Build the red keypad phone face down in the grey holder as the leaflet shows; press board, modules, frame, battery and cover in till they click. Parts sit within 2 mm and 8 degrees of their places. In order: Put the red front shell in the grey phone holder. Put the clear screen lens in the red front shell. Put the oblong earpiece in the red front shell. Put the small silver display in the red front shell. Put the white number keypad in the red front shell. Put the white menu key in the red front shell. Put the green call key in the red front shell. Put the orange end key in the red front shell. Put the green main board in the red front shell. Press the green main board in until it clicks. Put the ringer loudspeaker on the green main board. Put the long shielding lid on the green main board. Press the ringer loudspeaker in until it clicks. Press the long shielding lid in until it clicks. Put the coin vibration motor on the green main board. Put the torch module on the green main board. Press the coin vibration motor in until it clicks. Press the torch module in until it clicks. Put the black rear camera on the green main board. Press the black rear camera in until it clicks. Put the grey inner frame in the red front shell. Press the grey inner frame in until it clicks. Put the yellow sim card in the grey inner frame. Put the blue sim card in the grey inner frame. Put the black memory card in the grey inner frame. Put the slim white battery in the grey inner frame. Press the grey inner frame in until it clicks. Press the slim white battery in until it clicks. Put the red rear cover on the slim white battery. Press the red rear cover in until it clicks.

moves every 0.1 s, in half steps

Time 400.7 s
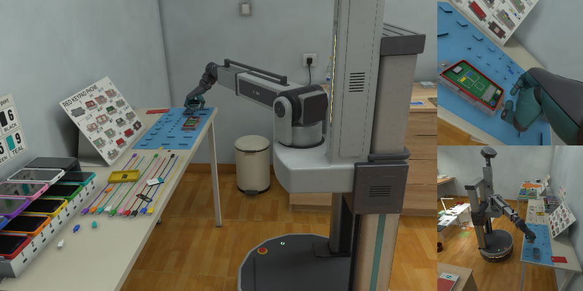C524 R460647686500600500402500517000t517534604i518562604m506537586r492531578l482532570e500598664

hold
hold
Rt504501501i499503503m500500502
Rt524512503i498522509m499506514r499503505l500501502
Rt541528496i500549507m497547536r496522529l497506514
Rt543544484i507567490m496586527r492569538l487537532
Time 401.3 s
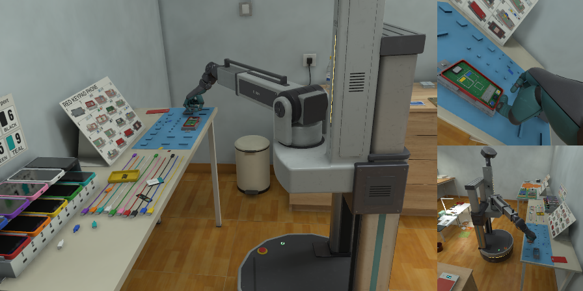C524 R460647686500600500402500517006t539544607i516583613m505546604r491535587l481533574e500598664

Rt524552472i507556480m499598500r492597515l480573520
Rt500546471i508531481m501567482r495587488l481579497
Rt491528481i505511490l487553482
Rt495510492i503501499m501506495r500517486
Rt496498504i502494506m500485510r500496503l498503496
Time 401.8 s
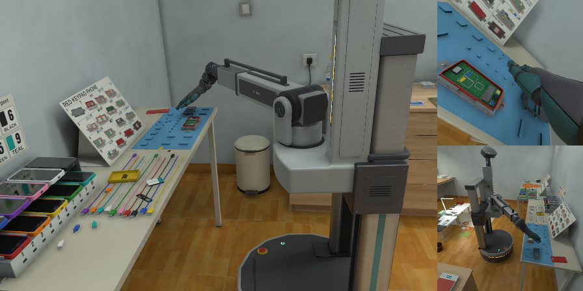C524 R460647686500600500402500517024t560601575i526639594m504643604r483639596l459617585e500598664

Rt493489513i502483515m500432518r502455522l502482513
Rt483483517i502478517m501397487r506407507l511443517
Rt476481514i502483513m501407460r508400470l519419492
Rt480489507m501449452r508431455l519431468
Rt489493502i500493504r504474461l514465467
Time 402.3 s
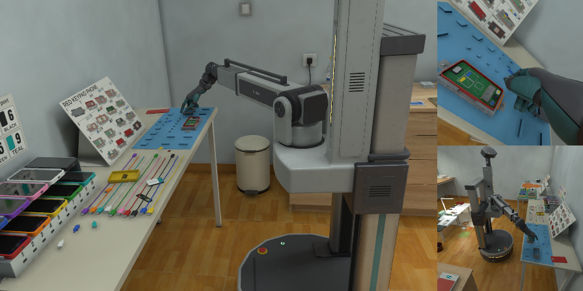C524 R460647686500600500402500518000t536582594i529616613m505532585r491532586l475538586e500598663

Rt497498500i500494503m500497490l507491479
Rt500498500m500499496r500499497l502498492
R513502493500500502500t500498500r500499497l501500496
R542506484m500500499l501500498
R559508479501500504500l501500499
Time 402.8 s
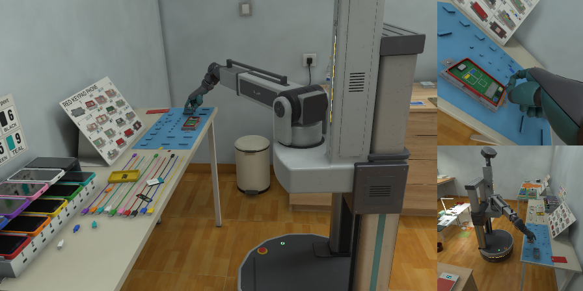C524 R464648685499600500402499517000t533579594i529610616m505529574r492526570l481529565e504599662

R563510478501500506500
R548516483r500500499
R523520492
R504520499
R498516500
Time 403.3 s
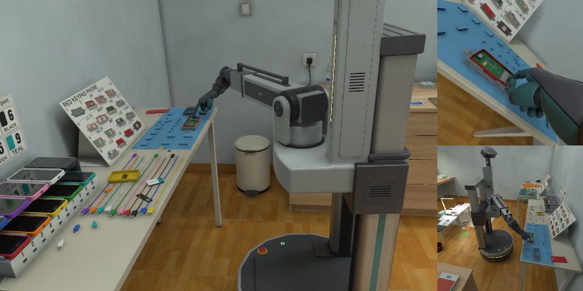C524 R474652682496600501402496517000t533578594i529610616m505529574r492526569l481528564e514603657

R498516498
R500518498i500501500
R500522498
R498526500i499496501
R498526500
